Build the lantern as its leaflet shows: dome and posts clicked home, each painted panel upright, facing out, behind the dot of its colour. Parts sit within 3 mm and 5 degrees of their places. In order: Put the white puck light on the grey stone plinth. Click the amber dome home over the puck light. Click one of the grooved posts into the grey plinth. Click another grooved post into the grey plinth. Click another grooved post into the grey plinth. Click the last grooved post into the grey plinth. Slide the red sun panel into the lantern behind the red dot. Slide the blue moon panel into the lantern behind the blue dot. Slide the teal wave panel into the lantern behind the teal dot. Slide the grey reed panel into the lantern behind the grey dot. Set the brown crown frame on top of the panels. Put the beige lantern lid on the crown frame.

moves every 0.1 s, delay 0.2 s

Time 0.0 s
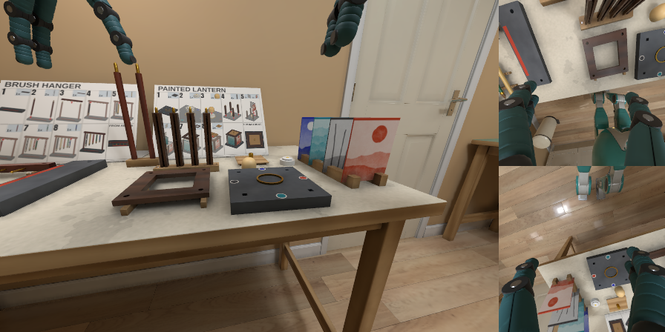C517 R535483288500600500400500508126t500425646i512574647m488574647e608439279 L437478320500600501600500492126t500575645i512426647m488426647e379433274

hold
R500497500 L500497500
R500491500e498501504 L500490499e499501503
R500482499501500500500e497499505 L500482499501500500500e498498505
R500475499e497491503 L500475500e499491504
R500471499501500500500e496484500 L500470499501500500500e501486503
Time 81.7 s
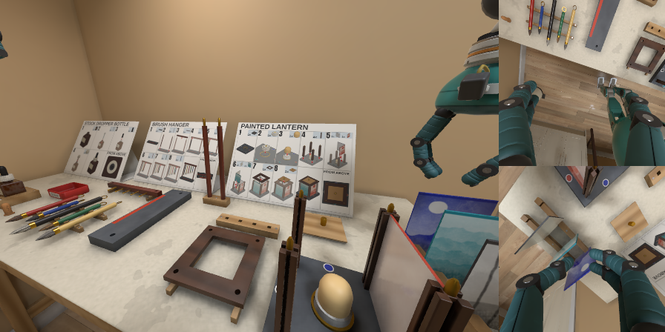C517 R581520313498600504458496591022t500480645i512519647m488519646e624466249 L401479312500600500600500493126t500575645i512426647m488426647e370447250

R519504510502530499500
R519504510502530500500
R519503509502529500500e501497498
R516502507502524500500
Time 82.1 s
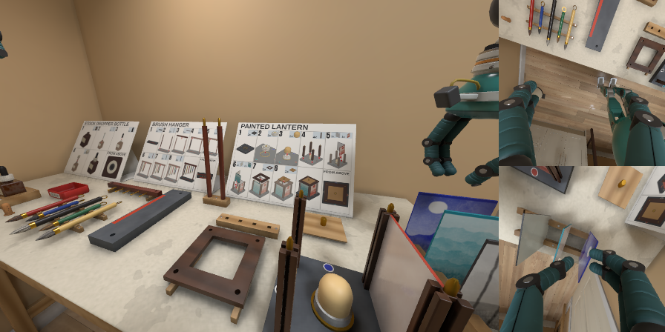C517 R589521317501600507502493600022t500480645i512519647m488519646e624467248 L401479312500600500600500493126t500575645i512426647m488426647e370447250

R511501506502518500500
R506502503501510500500
hold
hold
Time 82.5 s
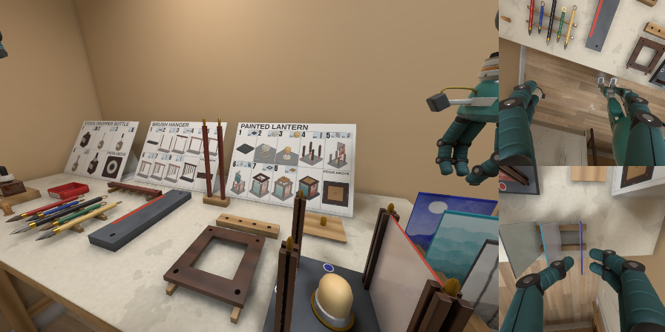C517 R595522320503600508533491594022t500480645i512519647m488519646e624466248 L401479312500600500600500493126t500575645i512426647m488426647e370447250

hold
R500509500501499499500
R500518500503498499500
R500523499
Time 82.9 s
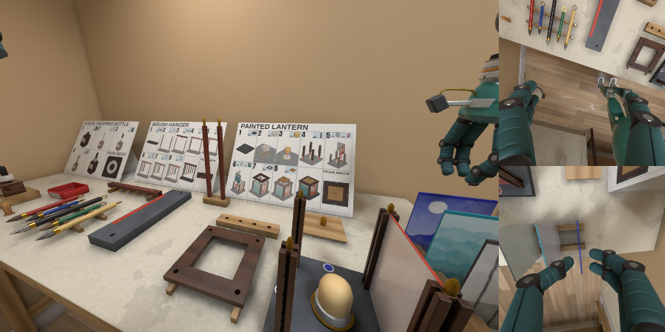C517 R596523321503600509534491593022t500480645i512519647m488519646e625467248 L401479312500600500600500493126t500575645i512426647m488426647e370447250

R501523499502499499500t500503500i500496500m500496500
R500521500t500504500i500495500
R500518500i500496500m500496500
R500511500
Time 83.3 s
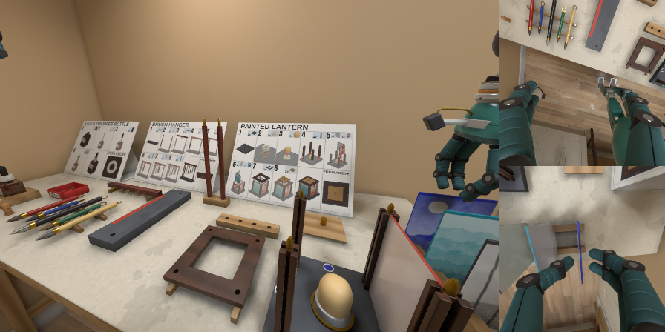C517 R596532320505599512532487594020t500481645i512517647m488517647e625470247 L401479312500600500600500493126t500575645i512426647m488426647e370447250

Rt500509497i500492497m500492497
Rt500502499i500498499m500498499
Rt500507498i500493498m500494498
Rt500500502i500498502m500499502
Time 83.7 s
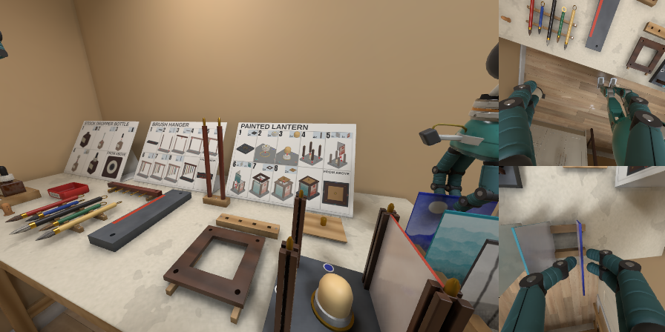C517 R596536320505599512532487594006t500488643i512511645m488511645e625472247 L401479312500600500600500493126t500575645i512426647m488426647e370447250

hold
Rt500501502i500498501m500498501
Rt500503501i500495500m500496500
Rt500504500m500495500
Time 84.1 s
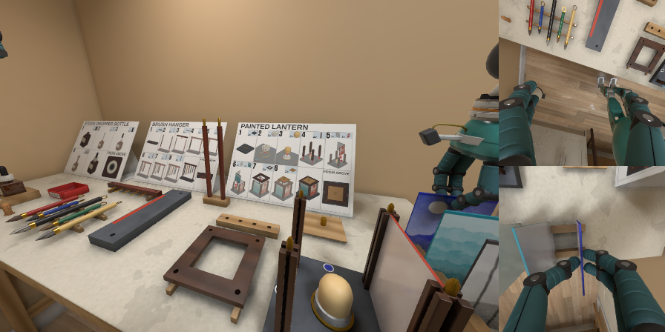C517 R596536320505599512532487594004t500488645i512509647m488510647e625472247 L401479312500600500600500493126t500575645i512426647m488426647e370447250

Rt500501500i500499500m500498500
Rt500512494i500491495m500492496
Rt500523486i500482490m500484491
Rt500530481i500477487m500479488
Rt500528482
R500498500m500479488
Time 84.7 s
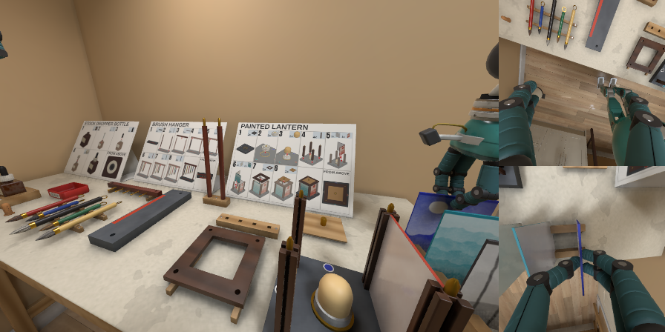C517 R596536320505599512532487594000t500492644i512506646m488506646e625472247 L401479312500600500600500493126t500575645i512426647m488426647e370447250

R500488500
R500476501
R500467501500496500500
R500465500499492500500
R500467500498484499500
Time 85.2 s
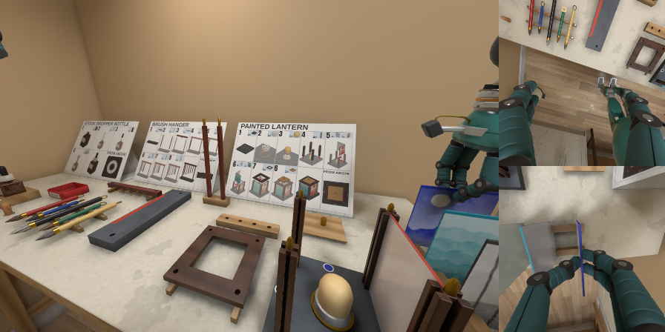C517 R596527321504599512530487594000t500492644i512506646m488506646e625468246 L401479312500600500600500493126t500575645i512426647m488426647e370447250

R500470501497477498500
R500471501496473498500e496487504
R500469501496470498500
R500469500497470498500
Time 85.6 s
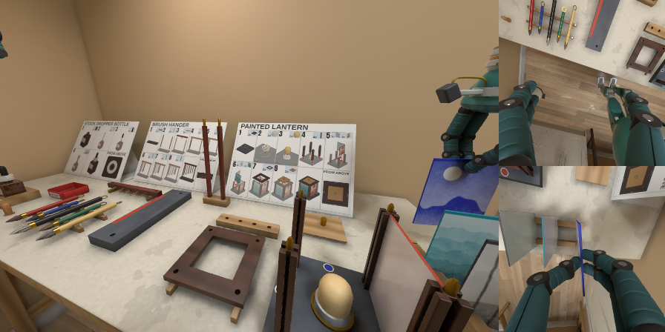C517 R596514321503599510500490600000t500492644i512506646m488506646e624463248 L401479312500600500600500493126t500575645i512426647m488426647e370447250

R498470500497470499500
R495474499497470499500
R491478499497470499500
R485482497497470499500
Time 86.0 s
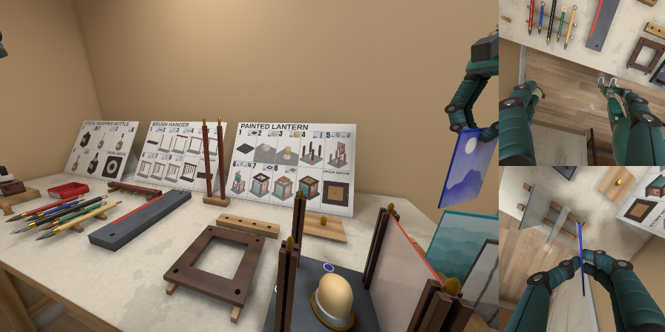C517 R595502320502600507462494592000t500492644i512506646m488506646e622459250 L401479312500600500600500493126t500575645i512426647m488426647e370447250

R480486496497470499500
R475491495497470500500
R472493494497470500500e492496509
R471495493497470500500e492496508
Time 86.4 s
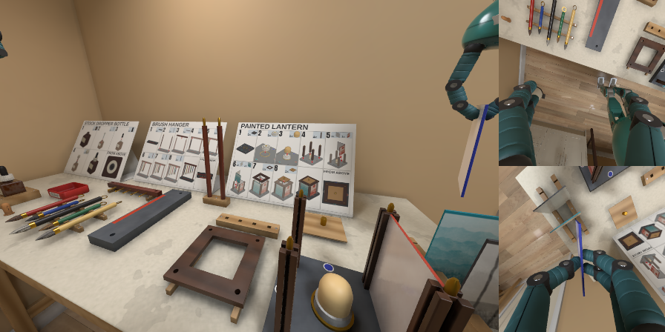C517 R588495319501600503425499567000t500492644i512506646m488506646e619458254 L401479312500600500600500493126t500575645i512426647m488426647e370447250

R471495493498470501500e491497509
R470495493498470502500e491492508
R471495493498470501500e490491509
R471495494498470501500e489494511
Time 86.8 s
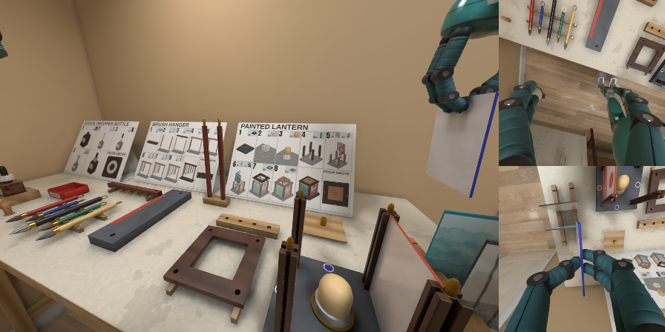C517 R574493315500600500402500522000t500492644i512506646m488506646e615455257 L401479312500600500600500493126t500575645i512426647m488426647e370447250

R470494494498470502500e488491509
R470495493498470502500e488492509
R471494493498471503500e487495510
R471496493498471503500e486495511
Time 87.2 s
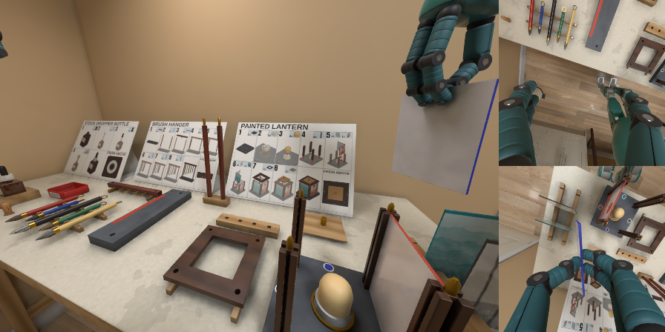C517 R563491313499600497402498482000t500492644i512506646m488506646e610452261 L401479312500600500600500493126t500575645i512426647m488426647e370447250

R471494494499470503500e486490509
R471495494499470503500e485493511
R470495493499470503500
R471494493499470503500e483495511
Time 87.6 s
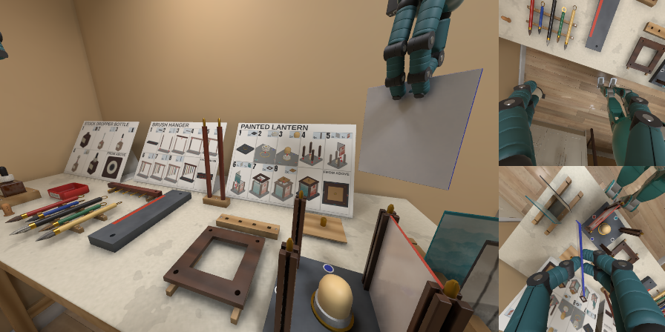C517 R549489310497600493422494437000t500492644i512506646m488506646e604449266 L401479312500600500600500493126t500575645i512426647m488426647e370447250

R472495493499471503500e483491508
R477500495499477503500e486495507
R482507496499483503500
R490515498499490502500
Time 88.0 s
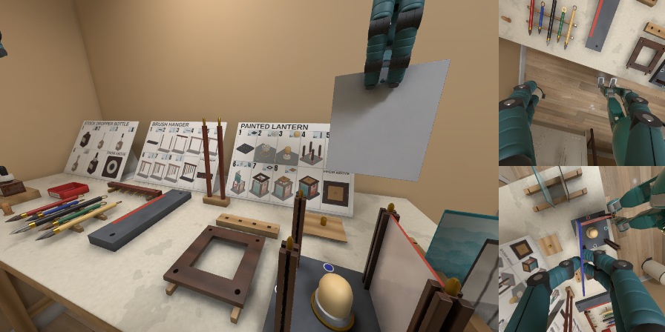C517 R538487307497600491451491413000t500492644i512506646m488506646e598447270 L401479312500600500600500493126t500575645i512426647m488426647e370447250

R496517499500496501500
R500512500
Rt500527484i500477487
R500500500500500500500
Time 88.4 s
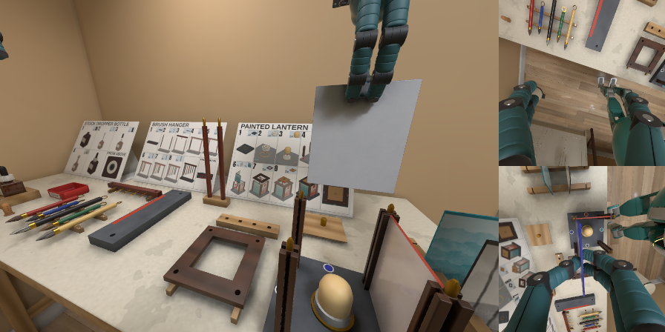C517 R534493306496599490463489408000t500492644i512506646m488506646e597450271 L401479312500600500600500493126t500575645i512426647m488426647e370447250

hold
hold
R501503501
R501507502
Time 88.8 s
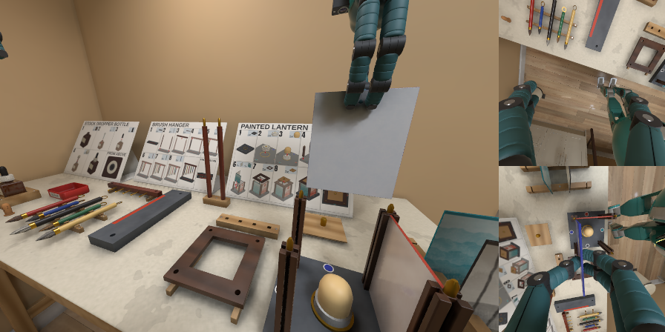C517 R534493306496599490463489408000t500492644i512506646m488506646e597451271 L401479312500600500600500493126t500575645i512426647m488426647e370447250

R501511502
R501513501
R500511500
R500508500
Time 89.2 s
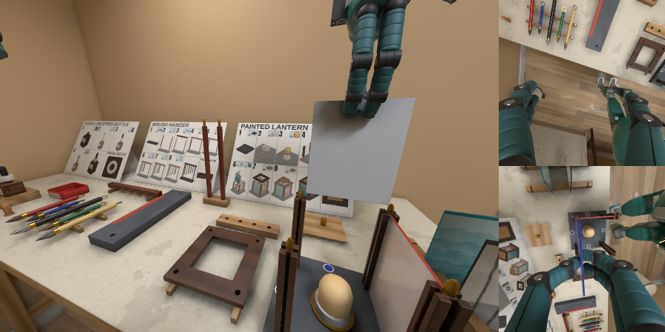C517 R535498307496599490463489408000t500492644i512506646m488506646e597453272 L401479312500600500600500493126t500575645i512426647m488426647e370447250

R500505500
hold
hold
hold
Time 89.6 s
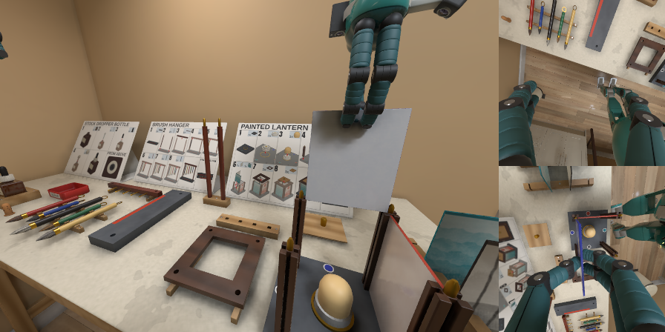C517 R535499307495599490463489408000t500492644i512506646m488506646e598454272 L401479312500600500600500493126t500575645i512426647m488426647e370447250

R502498500
R502494499
R501491500
R500490500
R499494500
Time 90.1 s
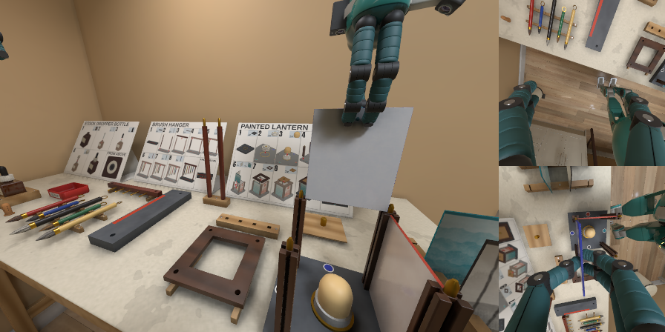C517 R535497307496599490463489408000t500492645i512506646m488506646e598453272 L401479312500600500600500493126t500575645i512426647m488426647e370447250

hold
hold
hold
hold
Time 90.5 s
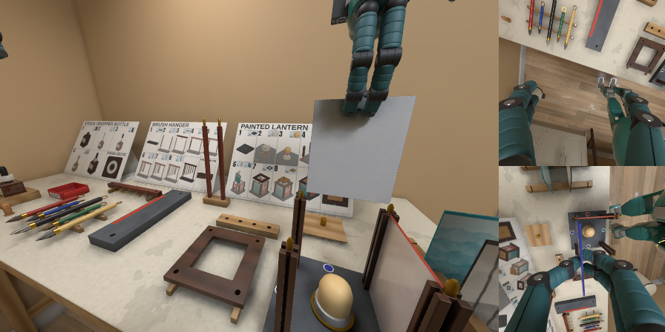C517 R535495307496599490463489408000t500492645i512506646m488506646e597452272 L401479312500600500600500493126t500575645i512426647m488426647e370447250

R500501501
R500505501
R500510500
R500510500
R500508500e501500500
hold
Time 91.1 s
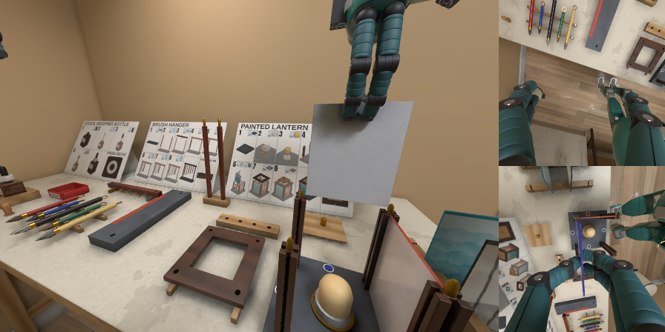C517 R535498307496599490463489408000t500492645i512506646m488506646e597454272 L401479312500600500600500493126t500575645i512426647m488426647e370447250

R501503500
hold
hold
R501498500
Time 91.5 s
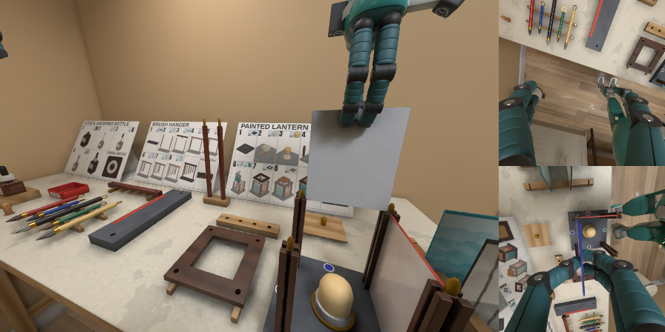C517 R534499307495599490463489408000t500492644i512506646m488506646e598453272 L401479312500600500600500493126t500575645i512426647m488426647e370447250

R501494499
R501491500
R500490500
R500494500
